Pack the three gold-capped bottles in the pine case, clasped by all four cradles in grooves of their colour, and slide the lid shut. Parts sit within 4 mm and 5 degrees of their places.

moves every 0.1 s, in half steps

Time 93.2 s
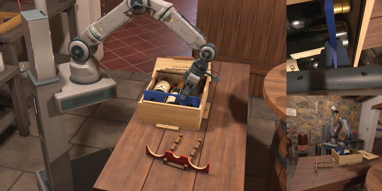C530 R541698584459591494474482405008e496601620

R501504503505500498500
R500504500511500496500
R499506497515500496500
R499508497518500495500
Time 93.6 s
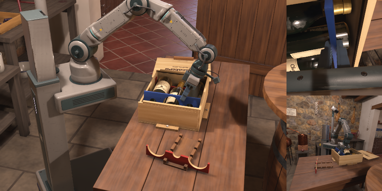C530 R541699584460592499474488404008e495601618

R499508497516500495500
R499506497515500496500
R499504497511500496500
hold
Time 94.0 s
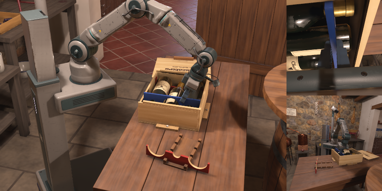C530 R540700583463592509474499403008e494602613

hold
hold
R500512500502500501500
R500524500
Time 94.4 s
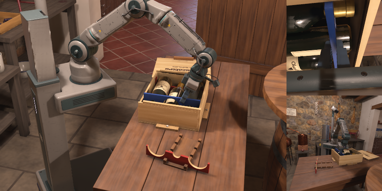C530 R540701583463593509474500403008e494602613

R500530500
R500524500
R498518499
R500516500
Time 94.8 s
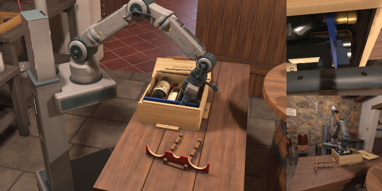C530 R540706583463592510474500403008e496605612

R500510500
R500504500
hold
hold
R500500500500500500510
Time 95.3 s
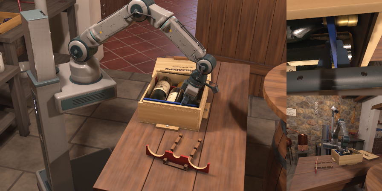C530 R540707583463592510474500403008e496605612

hold
hold
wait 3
R500478500
R500454500
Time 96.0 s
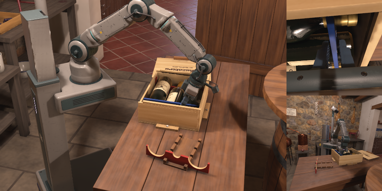C530 R540706583463592510474500403018e496605612

R498424499
R498412495499500497503
R492420471500504491500
R483444445502506483503
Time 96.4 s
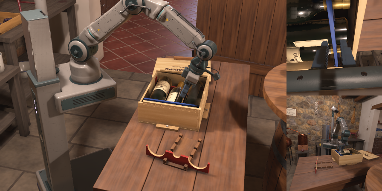C530 R540691581466593510473500404021e490598613

R471476419501508480500
R465498407499506479503
R458512404498506481500e459490451
R454516404498506481503
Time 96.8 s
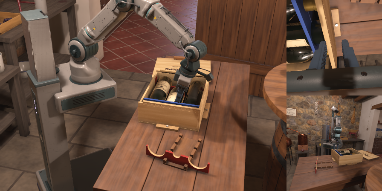C530 R533689564479597511469504405027e482594605

R448518406495508482500
R447520409493508483500
R443520412493506483500
R439522412493506483500
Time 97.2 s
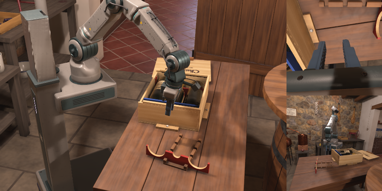C530 R522692545492599508465505406030e474593597

R434526416492506485500
R434530421489508486503
R437536429488508488500
R443540439488508488500
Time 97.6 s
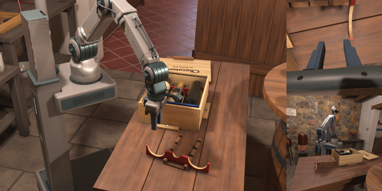C530 R511697531501600503462503408033e467593590

R461540456489506490500
R477534475492504494500
R491520491
hold
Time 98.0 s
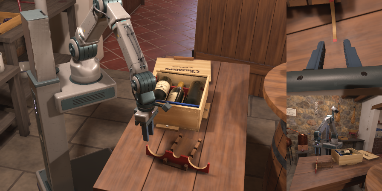C530 R503705523507600497458500409033e464594586

hold
hold
R503516499
R501534498
R503552499
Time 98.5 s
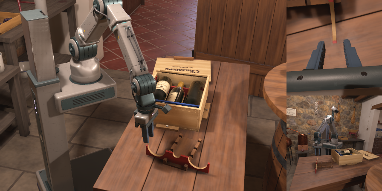C530 R503707523507600497458500409033e465596585

R501556498
R503554499499500497500
R503550499
R500544500
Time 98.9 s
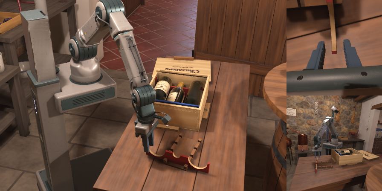C530 R504719522508600496458500409033e467601581

R500534500
R500520500
hold
hold
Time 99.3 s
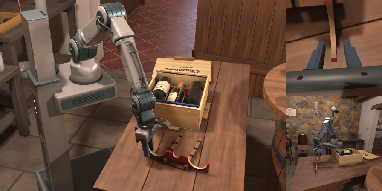C530 R504724522508600496458500409033e468604579

R500500500500500500467
R500500500
hold
hold
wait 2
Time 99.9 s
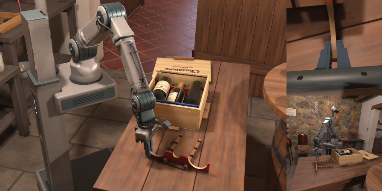C530 R504724522508600496458500409008e468604579

R500476500
R500452500
R500426500
R499412502501500503500
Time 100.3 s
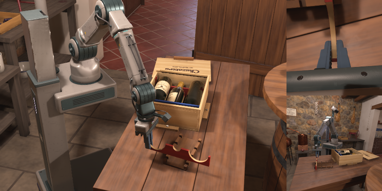C530 R504714522508600496458500409008e466599582

R499396502503496508500
R500390504505490513500
R496398507508484520500
R494412508509478527500
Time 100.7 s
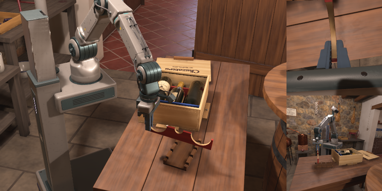C530 R503693523498600501466500406008e465592589

R494428508509476531500
R495438506509474531500
R494446508509474531500
R492452507506474532500
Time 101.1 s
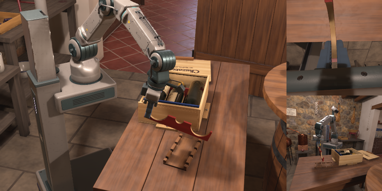C530 R502680525475597504483500401008e469594591

R495458506504476533500
R495460506502476532500
R494464504502476532500
R494466504499476533500
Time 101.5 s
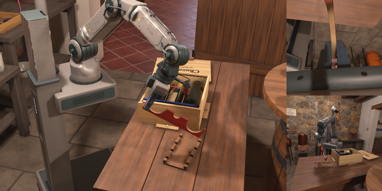C530 R501672526454589500500500400008e475596593

R496470505499474533500
R496472505498474532500
R495474502496474531500
R495476502493476532500
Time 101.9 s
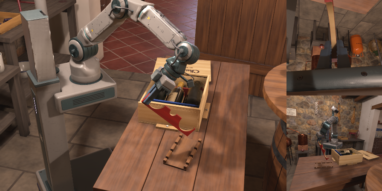C530 R500667526438578490516500401008e480598596

R497478501493476532500
R497478501491476531500
R497480501489474530500
R497482501489474530500
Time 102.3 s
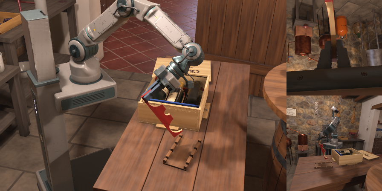C530 R499663527425559471535499406008e485599602

R499484502488476530500
R500486500486476529500e513498524
R502488501486474529500
R503490499484474528500
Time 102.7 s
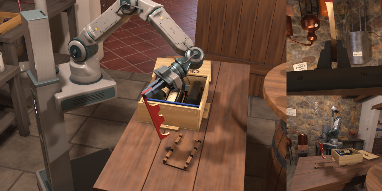C530 R499660527421542456549500413008e487598607

R503494499482476527500
R502496501481476526500
R502502501481476526500
R504506502481478524500
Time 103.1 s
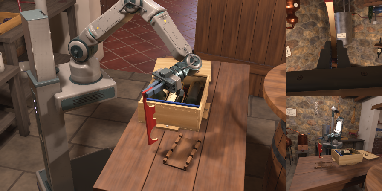C530 R500659527425518436565499424008e491598613

R504514500487482518500
R503516499489486513500
R500512500
R500506500
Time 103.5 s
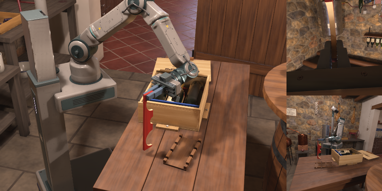C530 R501662527429508430571500429008e494601616

hold
hold
hold
R500510500
R499520497
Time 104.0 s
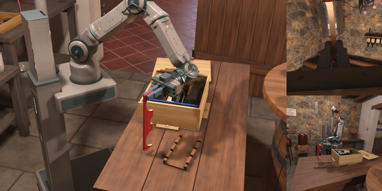C530 R501663526429508430570500429008e494601616

R499524497
R499522497
R498516499
R500512500
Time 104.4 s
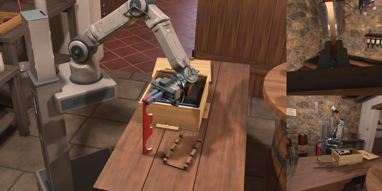C530 R500667526429508430570500429008e496604615

hold
R499506502500500500516
hold
R500504500
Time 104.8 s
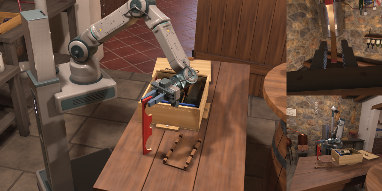C530 R500668526429508430570500429024e496604615

hold
R500498500501500498500
R502500501505500494500
R502500501513500486500
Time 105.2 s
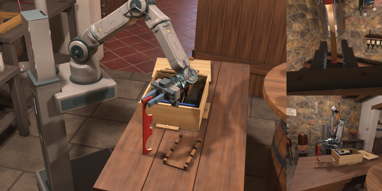C530 R500668526429510430570500429024e496603615

R501500503521500479500
R501500503526500475500
R501502503528500471500
R502504501528500471500
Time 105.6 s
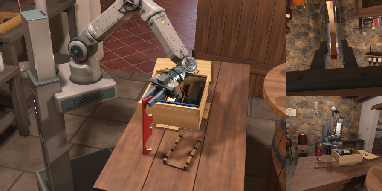C530 R501668527432529433571500429024e488596613

R502504501528500469500
R502504501530500470500
R503502504530500470500
R501502503529500472500
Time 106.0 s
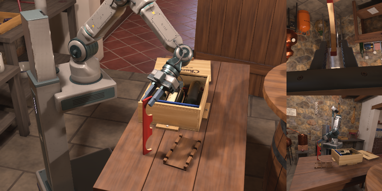C530 R501669527441555441570500429024e479589611

R502502501528500471500
R502502501528500469500
R504502502528500469500
R503502504530500470500
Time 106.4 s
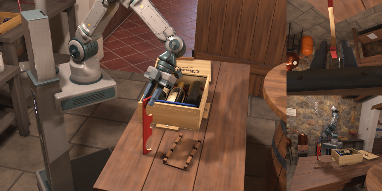C530 R502670527456579456570499429024e470585608

R503504504530500470500
R501502503530500470500e455488473
R503502504528500471500
R504500502528500471500
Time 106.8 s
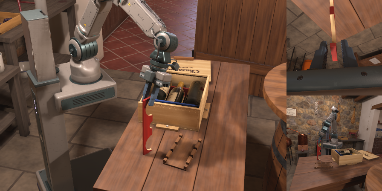C530 R502670528474593474570500429024e462582603

R503502504530500470500
R503500504530500470500
R503502504530500470500
R504502502528498469500
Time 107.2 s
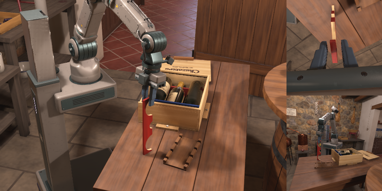C530 R503670528494600494570500429024e455582598

R502504501528500469500
R501506503529500472500
R503510504529500472500
R502512501530500470500
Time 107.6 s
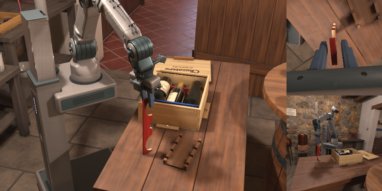C530 R503671529512599511570500429024e449585590

R500514500530500470500
R500516500530500470500
R502518501528500469500
R500518500528500469500
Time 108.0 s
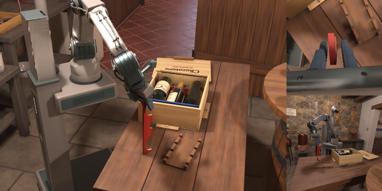C530 R503674529531590531570500429024e443591581

R498518499528500471500
R498520499529500472500
R498522499530500470500
R498522499530500470500
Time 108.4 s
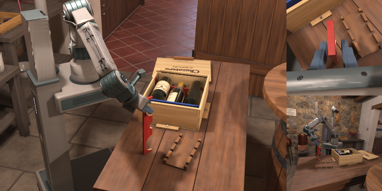C530 R503679529550571549570500429024e437599571

R499524497530500470500
R498526499528500471500
R497532496528500471500e467574450
R495536496526500475500
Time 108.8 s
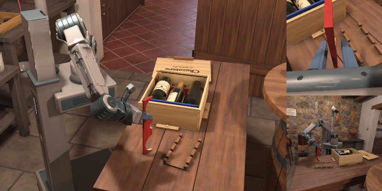C530 R503683528561552560570500429024e431612561

R495542496518500482500
R495540496509500491500
R498526499
hold
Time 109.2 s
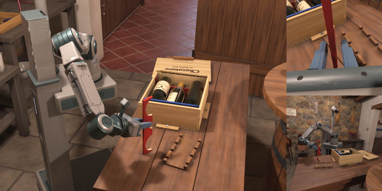C530 R502692527566538565570500429024e429623555

hold
R499500502500500500476
hold
hold
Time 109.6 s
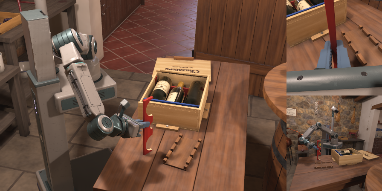C530 R502692528566538565570500429008e429623555

hold
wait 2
R502476501501500503500
R505448504503498508500
R512418512505496516500
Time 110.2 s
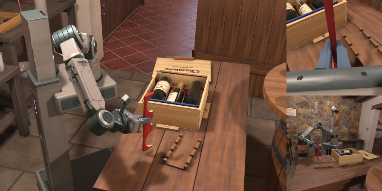C530 R502685528564539566571503430008e429620557

R520406523510494525500
R532408534513492533500
R542418545513492537500
R551436554512494539500
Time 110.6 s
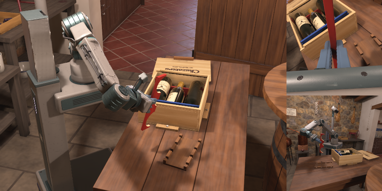C530 R509668535551547572571525434008e437609563

R555448560509494540500
R558460568507494541500
R559468571505496540500
R556476577503498539500
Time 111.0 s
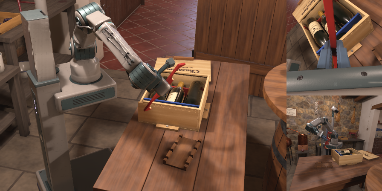C530 R521660549534556576562547438008e449603571

R554482580500498540500
R554488585498500541500
R553492586496500540500
R548496588494502539500
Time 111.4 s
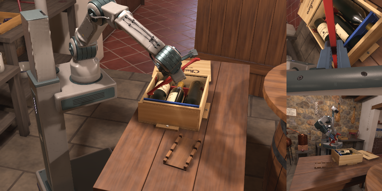C530 R532658566516564575547562437008e460598580

R544498591492502539500
R541504594488504539500
R540506595486504538500
R535510597484506537500
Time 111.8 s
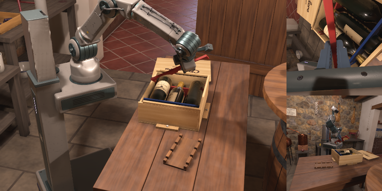C530 R540659585500572569527566430008e469594591

R532512598482506536500
R528518598481508535500
R525522599479508534500
R519526598478510531500
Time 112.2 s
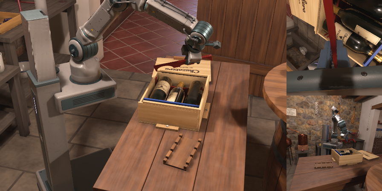C530 R546663605485579559507560420008e476591603

R517528597474510530500
R511534595472512526500
R510540594470514525500
R505552589469514523500
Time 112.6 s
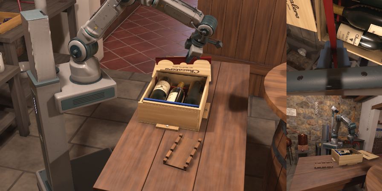C530 R548669621475585546492546411008e482589616

R501562583468514520500
R499574571470516516500
R498578555471516513500
R498570532479512507500
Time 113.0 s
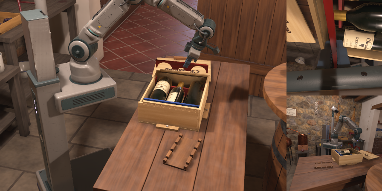C530 R548685637468590529477522405008e488591627

R499554515485508504500
R498530504
hold
hold
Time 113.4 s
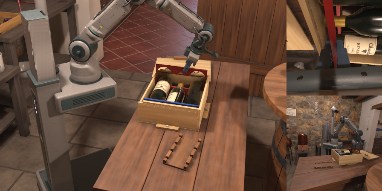C530 R548690638468591525474517405008e490593629

hold
hold
R500502500
R500506500
R498512499
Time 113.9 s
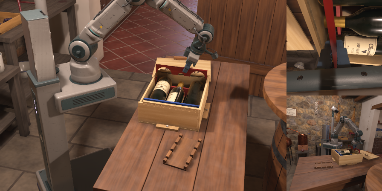C530 R548691638468591525474517405008e491593629

R498512499
R498512499
R500512500
R502512501
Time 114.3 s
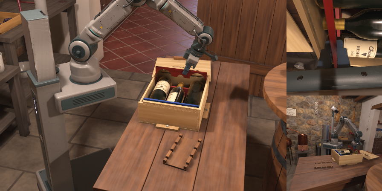C530 R548694638468591526474517405008e491594629

R502512501
R502512501
R500512500
R501512498
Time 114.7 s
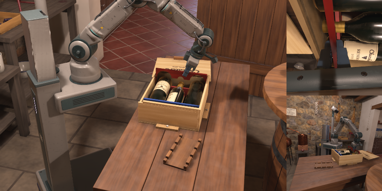C530 R548696638468591525474517405008e493595629

R501510498
R500510500
R500510500
R501508498
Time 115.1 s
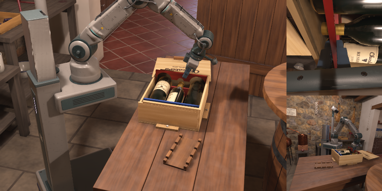C530 R548698638468591525474517405008e493596629

R500504496
R498502495497500501500
R500504496495500502500
R500506500490500502500
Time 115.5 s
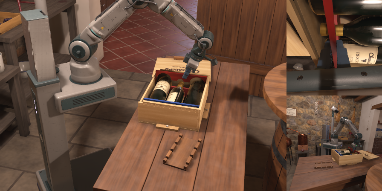C530 R548699638467591524474516405008e494596629

R502506501486498502500
R501508503482498505500
R501508503482500505500
R501508503485500504500
